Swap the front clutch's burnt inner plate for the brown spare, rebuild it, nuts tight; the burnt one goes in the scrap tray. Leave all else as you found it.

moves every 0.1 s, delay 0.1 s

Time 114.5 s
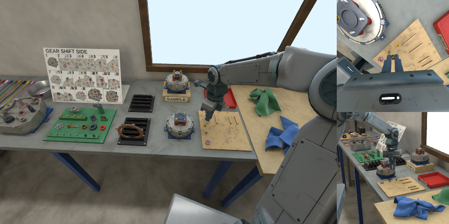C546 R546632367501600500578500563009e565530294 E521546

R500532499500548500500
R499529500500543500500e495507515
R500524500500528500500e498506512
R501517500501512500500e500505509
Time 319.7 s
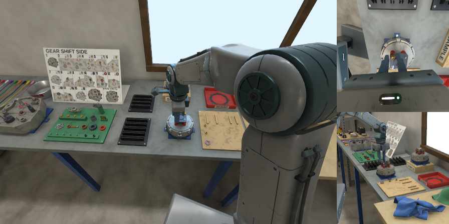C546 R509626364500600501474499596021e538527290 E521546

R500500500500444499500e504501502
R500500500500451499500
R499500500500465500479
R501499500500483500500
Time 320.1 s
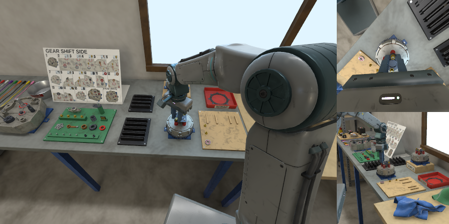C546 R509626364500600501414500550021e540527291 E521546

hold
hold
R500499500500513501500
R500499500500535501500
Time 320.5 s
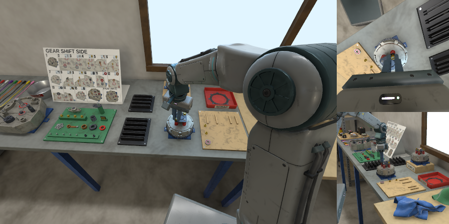C546 R509626364500600501410500545009e540527291 E521546

R500499500500551500500
R500499500500557500500
R500499500500557500500
R500499500500557500500
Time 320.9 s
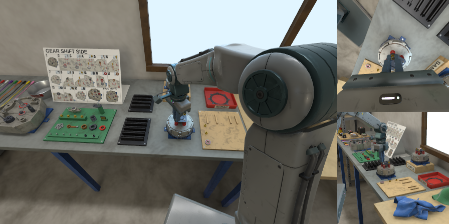C546 R509626364500600501464499593009e537527290 E521546

R500499500500557500500
R500499500500557500500
R500499501500557501500
R500499501500556501500e490500496
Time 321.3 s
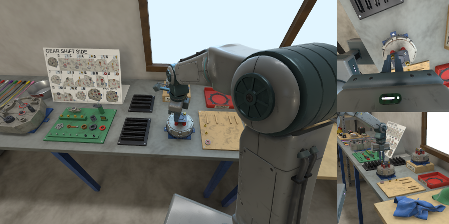C546 R509626364500600501546499589009e534527289 E521546

R500499501501556500500
R500499501500557500500
R500499501500557500500
R500499501501557500500
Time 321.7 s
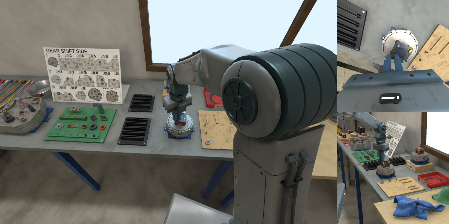C546 R509626364500600501597500525009e530527288 E521546

R500499501501557500500
R500499501501557501500
R500499501500557501500
R500499501500557500500
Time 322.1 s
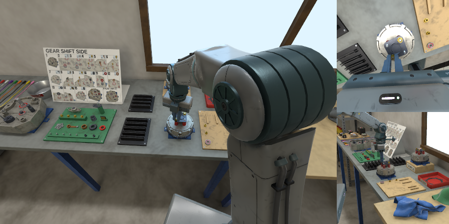C546 R509626364500600501583501444009e527527287 E521546

R500499501501557500500
R500499501501557500500e488501496
R501499501500553501500
R500499501500545500500
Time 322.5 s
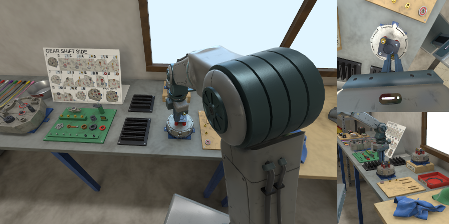C546 R509626364500600501514501401009e522528286 E521546

R500499501500531500500
R500499501501515500500
hold
hold
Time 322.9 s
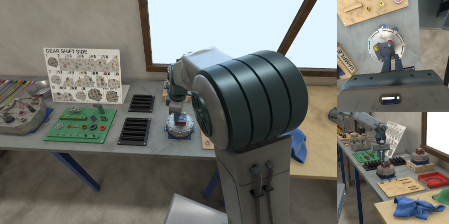C546 R509626364500600501477501403010e521528285 E521546

R501499501500500500511
hold
hold
R500500499
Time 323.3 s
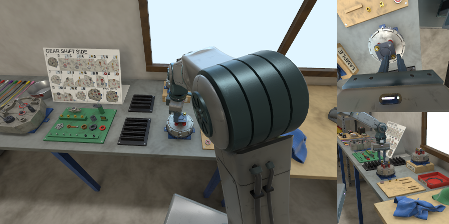C546 R509626364500600501477501403021e521528285 E521546

R500499499
R500494500500499500500
R502489500500496500500
R510490499500489500500
R521495498500479500500
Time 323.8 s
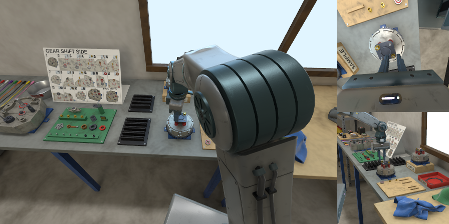C546 R510623364500600501481501402021e523527284 E521546

R537499497500467500500
R548499496499457501500
R554500496499451500500
R554504496500448500500
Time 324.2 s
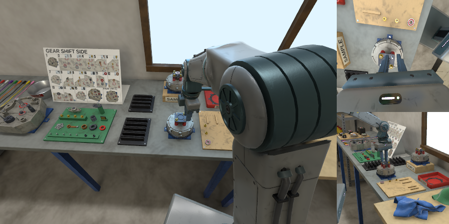C546 R526622362499600500533501406021e532525283 E521546

R547512497500446500500
R538521497500445500500
R522534498500448499500
R509542499500454499500e500509522
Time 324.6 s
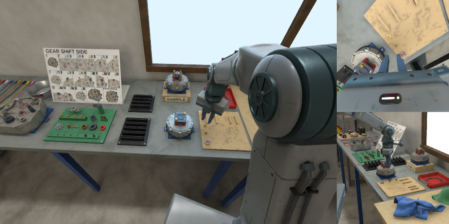C546 R545629361500600500591501457021e539526287 E521546

R502538500500470500500
R500528500500486500500
R501514500500495500500
hold
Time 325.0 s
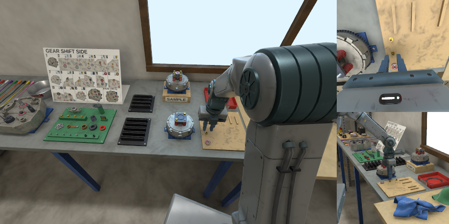C546 R546644361500600500600500494021e538529294 E521546

hold
hold
hold
R500505499
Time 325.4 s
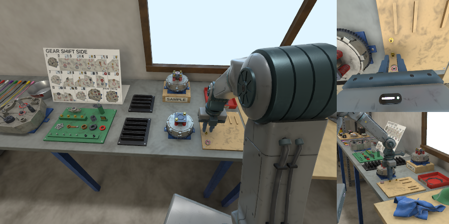C546 R546644361500600500600500495021e538529294 E521546

R500510499
R500513500
R500511500500501500500
R500506500
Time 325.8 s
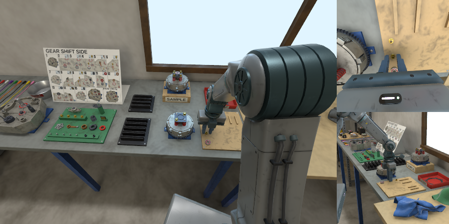C546 R546649361500600500600500494021e538530297 E521546

R500502500
hold
R500500500500500500479
hold
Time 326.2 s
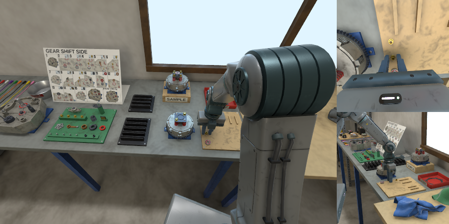C546 R546649361500600500600500494010e538531297 E521546

hold
hold
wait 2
R500491500500492500500
R500481500500482500500
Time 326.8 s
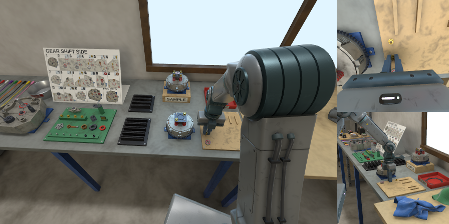C546 R546648361500600500600500498009e538530296 E521546

R500473500500467500500
R500469500500452500500
R500468500500445500500
R499469500500444500500
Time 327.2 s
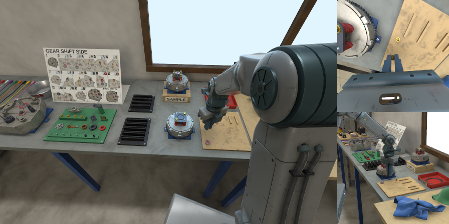C546 R546635361500600500581499558009e543526289 E521546

R495473500500444500500
R491477501500444500500
R486481501499443500500
R482485501499443500500
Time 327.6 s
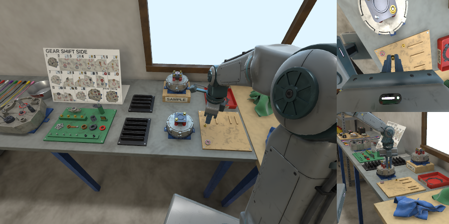C546 R542625361501600500511500599009e545524284 E521546

R478490502500444500500
R475493502500444501500e496500500
R471497503500444501500
R468499503500444500500
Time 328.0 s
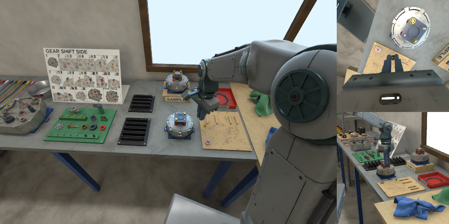C546 R531621362500600500433500575009e544524284 E521546

R469500502501445500500
R471500502501449501500
R479503501500462501500
R487504501500478500500
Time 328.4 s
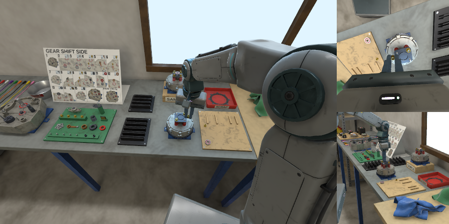C546 R520622363500600501401500512009e544525287 E521546

R494503501500490500500
hold
hold
hold
R501501500
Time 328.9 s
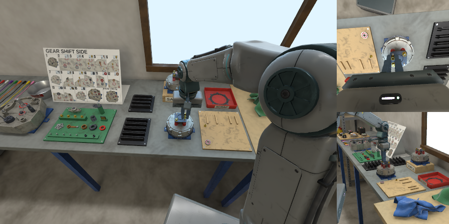C546 R518623363500600501400500503009e544526288 E521546

R501503500
R500505500
R500505500
R500506500
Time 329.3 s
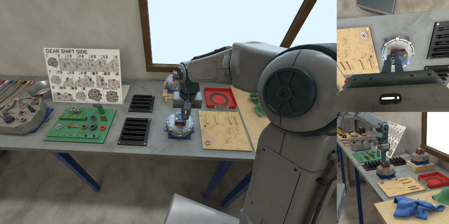C546 R518624363500600501400500504009e544526288 E521546

R500506500500504500500
R500504500500523500500
R501502500500544500500
R501500501500554501500
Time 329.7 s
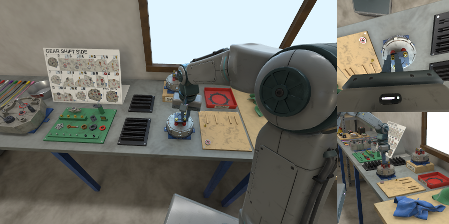C546 R518626363500600501407500536009e543526289 E521546

R501500501500556501500
R501500500500557500500
R501500500500557500500
R501500500500556500500e490500497
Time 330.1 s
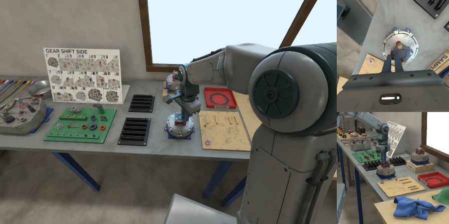C546 R518626363499600501464499593009e540526288 E521546

R501500500500556500500
R501500500500557500500
R501500500500557500500
R501500500500556500500
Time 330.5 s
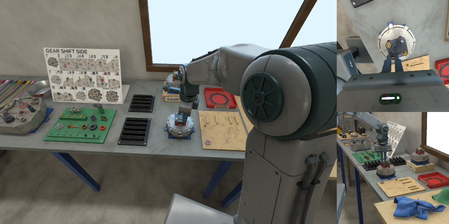C546 R518626363500600501546499589009e536526287 E521546

R501500500500556500500
R501500500500556500500
R500500500500556500500
R500500500500557501500
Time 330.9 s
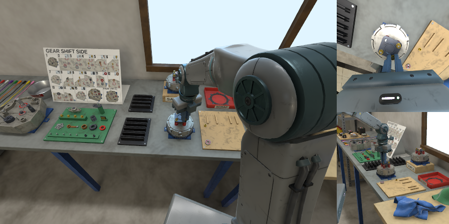C546 R518626363500600501597499526009e534526286 E521546

R500500500500557501500
R500500500500556500500e489501498
R500500500500556500500
R500500500500556500500
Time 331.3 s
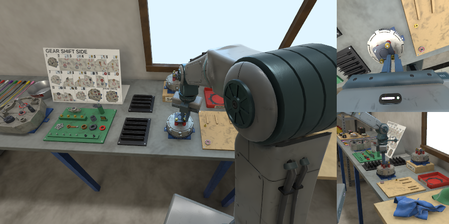C546 R518626363500600501584500445009e530526285 E521546

R500500500500556501500
R500500500500556501500
R500500500500556501500
R500500500500556500500
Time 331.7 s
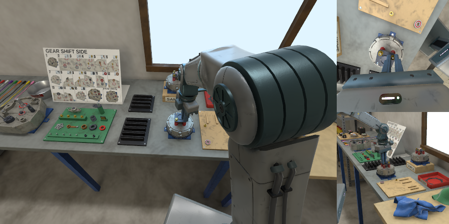C546 R518626363500600501516501401009e526527285 E521546

R500499501500557500500e487503498
R500499501500556501500
R500499501500555501500
R500499501500548500500
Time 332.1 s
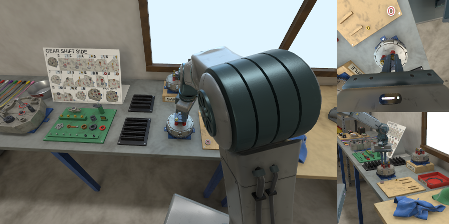C546 R518626363500600501438500422009e521528284 E521546

R500499501500538500500
R500499501500522500500
R500499501500508500500
hold
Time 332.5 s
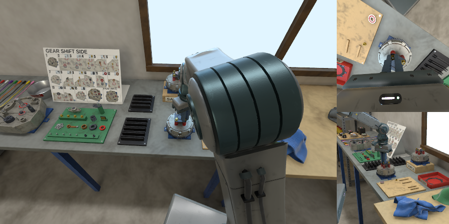C546 R518626363500600501414500450009e519529284 E521546

hold
R500499501501500500512
hold
R500499501500499500500
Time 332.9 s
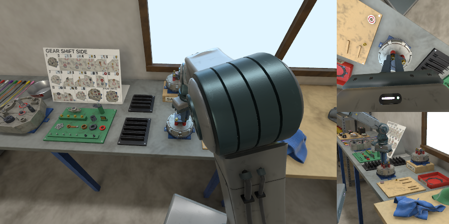C546 R518626363500600501413501450021e519528284 E521546

hold
R500500499500486500500
R500500499500463500500
R501500499500446500500
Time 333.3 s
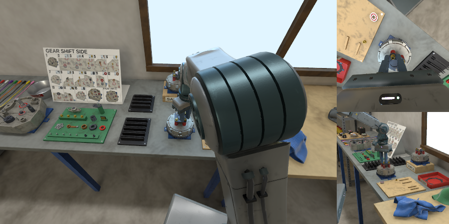C546 R518626363500600501429501430021e521528284 E521546

R501500500500441500500
R501499500500440500500
R500499500500440500500
R500500500500440500500e507498501
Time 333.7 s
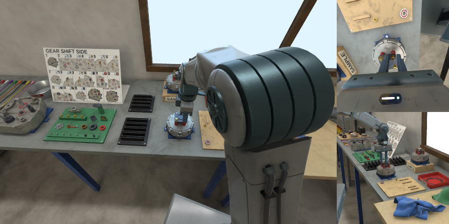C546 R518626363500600501509501400021e526527285 E521546

R500500500500440500500
R500500500500440500500
R501500500501440500500
R500500499501440500500
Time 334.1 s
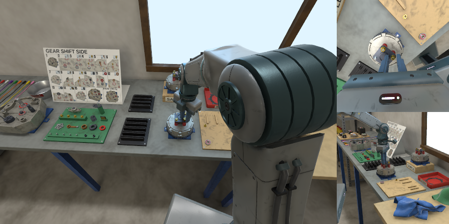C546 R518626363500600501583501445021e530526285 E521546

R500500500500440499500
R500500500500440499500
R500500500500440500500
R500499500500440500500
